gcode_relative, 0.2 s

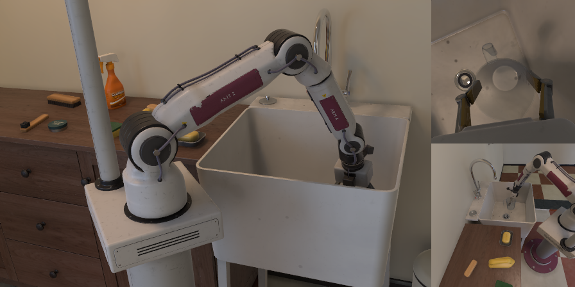R 645 38 108, 23 16 -96, 57 -82 0, 115. Camera -205 -1055 988, 31 85 -43, 92 -38 -8

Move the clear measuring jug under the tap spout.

G91 G1 X-1.0 Y9.1 Z13.5 A0.0 B0.0 C1.7 S105.2
